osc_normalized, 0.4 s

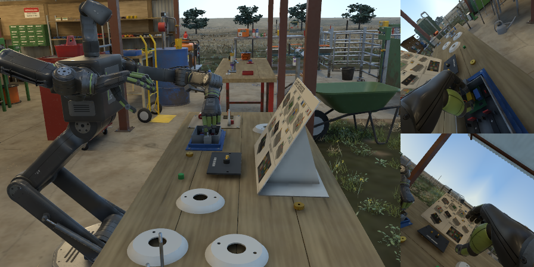R 330 -401 245, 67 19 -71, 69 18 70, 70, tips 15 5 125, 21 89 126, 4 89 125, -12 90 122, -27 91 108. L 489 -70 40, -2 -9 -100, -2 100 -9, 9, tips 16 -29 124, 15 -63 126, 6 -43 69, -10 -41 61, -21 -40 55. Base. Camera 636 -1460 460, -12 95 -29, 99 12 -3

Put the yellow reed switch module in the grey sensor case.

[0.000, 0.000, 0.000, 0.000, 0.000, 0.000, -0.44, 0.000, 0.000, 0.000, 0.000, 0.000, 0.000, 0.000, 0.000, 0.000, 0.000, 0.000, 0.000, 0.000, 0.000, 0.000, 0.000, 0.000, 0.000, 0.000, 0.000, 0.000, 0.83, -0.001, 0.023, 0.005, 0.000, -0.030, 0.006, 0.000, 0.000, 0.000, 0.000, 0.000, 0.000, 0.000, 0.000, 0.000, 0.000, 0.000, 0.000]
